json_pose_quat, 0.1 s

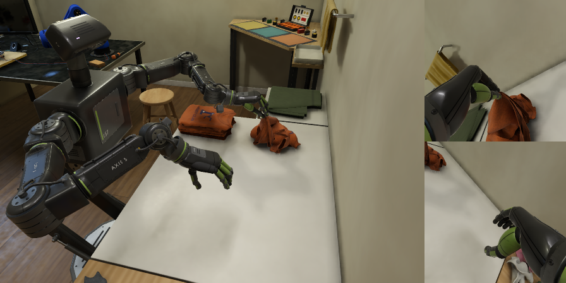R 523 -204 197, 16 6 -99, 93 34 17, 60, tips 15 9 124, 21 84 125, 4 84 125, -12 85 122, -28 87 110. L 617 269 168, 62 16 -76, -76 -12 -64, 0, tips 13 -39 126, 17 -54 126, 4 -50 127, -12 -47 122, -28 -49 109. Base. Camera 697 -836 776, -22 80 -56, 97 25 -2
{"right": {"position": [0.523, -0.204, 0.197], "rotation": [0.046, 0.570, 0.817, 0.070], "gripper": 0.060, "thumb": [0.015, 0.009, 0.124], "index": [0.021, 0.084, 0.125], "middle": [0.004, 0.084, 0.125], "ring": [-0.012, 0.085, 0.122], "little": [-0.028, 0.087, 0.110]}, "left": {"position": [0.617, 0.269, 0.168], "rotation": [0.280, -0.720, 0.603, -0.199], "gripper": 0.000, "thumb": [0.013, -0.039, 0.126], "index": [0.017, -0.054, 0.126], "middle": [0.004, -0.050, 0.127], "ring": [-0.012, -0.047, 0.122], "little": [-0.028, -0.049, 0.109]}, "base": [0.000, 0.000, 0.000]}

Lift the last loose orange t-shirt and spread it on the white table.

{"right": {"thumb": [0.014, 0.009, 0.125], "index": [0.021, 0.085, 0.126], "ring": [-0.013, 0.085, 0.121], "little": [-0.028, 0.087, 0.109]}, "left": {"position": [0.615, 0.261, 0.191], "rotation": [0.262, -0.712, 0.615, -0.216], "thumb": [0.018, -0.070, 0.114], "index": [0.020, -0.035, 0.119], "middle": [0.005, -0.041, 0.122]}}
